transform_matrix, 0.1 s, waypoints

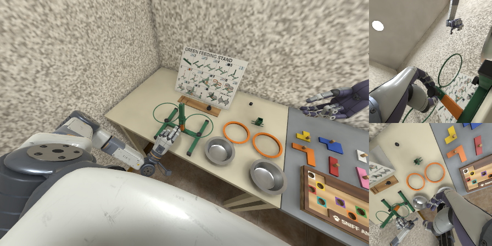R 559 -224 1186, -32 88 -34, 12 -32 -94, 32, tips 15 23 124, 24 70 126, 7 70 125, -10 40 66, -21 39 60. L 419 213 949, 100 -4 -6, -4 38 -92, 25, tips 15 -26 124, 23 -65 125, 6 -66 125, -10 -43 56, -22 -42 51. Base. Head 24 54. Camera 116 30 1494, 54 24 -81, 41 -91 0
right matrix: 0.939 0.117 -0.324 0.559 0.344 -0.324 0.881 -0.224 -0.001 -0.939 -0.344 1.186; gripper: 0.032; thumb: 0.015 0.023 0.124; index: 0.024 0.070 0.126; middle: 0.007 0.070 0.125; ring: -0.010 0.040 0.066; little: -0.021 0.039 0.060
left matrix: -0.056 -0.044 0.997 0.419 -0.922 0.385 -0.035 0.213 -0.382 -0.922 -0.062 0.949; gripper: 0.025; thumb: 0.015 -0.026 0.124; index: 0.023 -0.065 0.125; middle: 0.006 -0.066 0.125; ring: -0.010 -0.043 0.056; little: -0.022 -0.042 0.051
base: 0.000 0.000 0.000
head: 0.423 0.938

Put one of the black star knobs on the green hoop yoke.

right matrix: 0.939 0.117 -0.324 0.560 0.344 -0.324 0.881 -0.224 -0.002 -0.939 -0.344 1.186; index: 0.024 0.071 0.126
left matrix: -0.056 -0.043 0.997 0.426 -0.922 0.385 -0.035 0.212 -0.382 -0.922 -0.062 0.949; gripper: 0.010; thumb: 0.015 -0.042 0.120; index: 0.023 -0.058 0.123; middle: 0.006 -0.059 0.122; little: -0.021 -0.042 0.051
base: 0.000 0.000 -0.001
head: 0.417 0.937
